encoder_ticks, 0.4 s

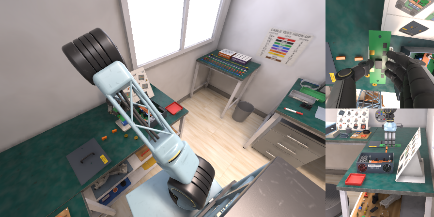R joints -23 41 -23 98 22 46 67, 746 78 132, -1 1 -100, 22 -98 -1, 31, tips 0 -28 176, 30 26 178, 0 26 178, -30 26 178. Torso joints 480. Camera 7 159 862, 57 -38 -73, -55 -84 0
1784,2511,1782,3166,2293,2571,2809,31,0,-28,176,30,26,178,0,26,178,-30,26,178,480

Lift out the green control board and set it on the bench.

1736,2595,1791,3045,2308,2602,2886,16,0,-5,167,30,14,174,0,15,174,-30,15,174,480
